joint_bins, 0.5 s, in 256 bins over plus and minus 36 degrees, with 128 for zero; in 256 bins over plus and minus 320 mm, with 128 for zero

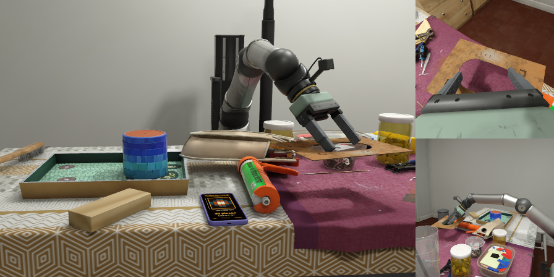R joints -1 51 -2 45 38 53 124, 843 102 886, 54 47 -70, 65 -76 0, 106. Torso joints 285. Base. Camera 1712 -269 1070, -98 10 -19, 10 100 0

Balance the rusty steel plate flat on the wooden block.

128 128 128 127 128 128 128 255 128 128 119 128
